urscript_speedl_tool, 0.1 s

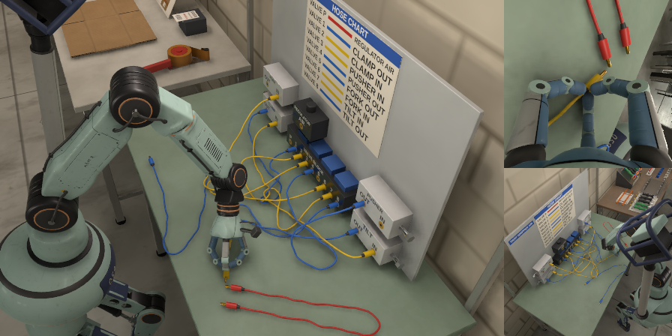R -72 1097 745, -3 80 -59, -89 -30 -36, 8, tips 0 -12 132, 11 6 130, -9 6 132. Base. Camera 1105, 0 70 72, 100 0 0

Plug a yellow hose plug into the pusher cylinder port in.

speedl(in_tool([0.011, 0.007, -0.008, -0.02, 0.05, 0.00]), a=5)
rq_move(255)
set_thumb([0.000, 0.000, 0.000])
set_index([0.000, 0.000, 0.000])
set_middle([0.000, 0.000, 0.000])
set_base([0.000, 0.000, 0.00])
